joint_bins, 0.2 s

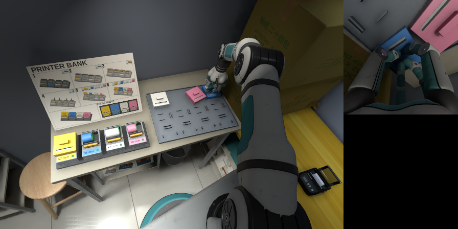R joints 39 75 52 0 53 -26, 605 -443 47, 0 0 -100, 97 -22 1, 10, tips 0 -13 146, 23 -7 146, 7 11 146, -7 11 146, -23 -7 146. Torso joints 842. Base. Camera 148 174 815, 44 -34 -83, -49 -87 10

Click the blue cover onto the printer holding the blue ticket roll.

128 119 136 128 128 128 1 128 128 128 128 128 128 128 128 128 128 128 128 128 128 128 128 128 128 128
